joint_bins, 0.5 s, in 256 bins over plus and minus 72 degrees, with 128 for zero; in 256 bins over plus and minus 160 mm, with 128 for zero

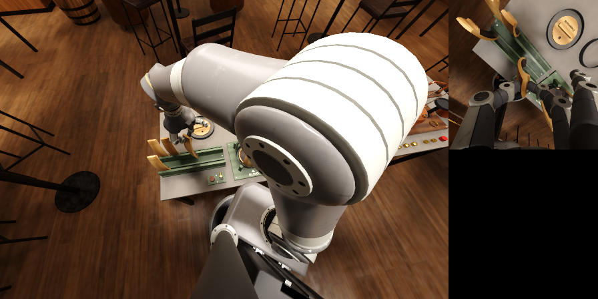R joints -82 18 -9 106 -14 65 61, 203 486 347, 0 1 -100, 99 -13 0, 9, tips 0 -17 175, 30 99 175, 0 16 177, -30 99 175. Torso joints 830. Base. Camera -7 186 917, 37 20 -91, 47 -88 0

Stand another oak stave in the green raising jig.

132 120 102 142 135 124 191 0 128 128 128 128 128 128 128 128 128 128 128 128 129 128 128 128
